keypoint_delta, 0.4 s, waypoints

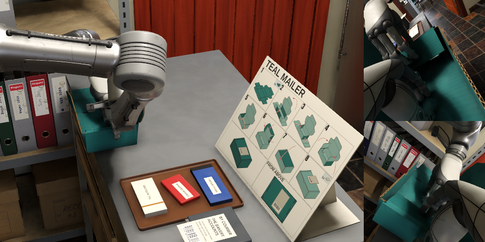R -197 944 1386, -1 100 7, -29 -7 95, 49, tips 13 19 134, 25 83 135, 7 85 135, -11 82 131. L -235 985 1512, 7 100 2, -51 2 86, 28, tips 15 -29 134, 24 -73 136, 6 -73 135, -11 -73 131. Base. Camera 1864, 0 55 83, 100 0 0

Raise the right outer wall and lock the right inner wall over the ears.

R499519515502496489508507470t501509499i500494500m500494500r499496500 L499512503497501499503499492t500503501i501500500m500499500r500500500 B500500500
